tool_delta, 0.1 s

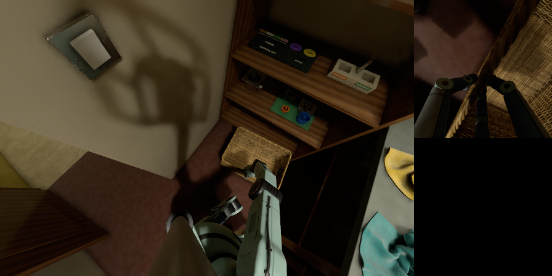R 327 1161 136, -4 100 -7, 54 8 83, 3, tips 0 -19 145, 5 -1 145, -4 -1 144. Base. Head 62 69. Camera 1377, 0 93 36, 100 0 0

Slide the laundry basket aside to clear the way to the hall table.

R500503498500500500553t500542469i458479444m541479445 B509504500
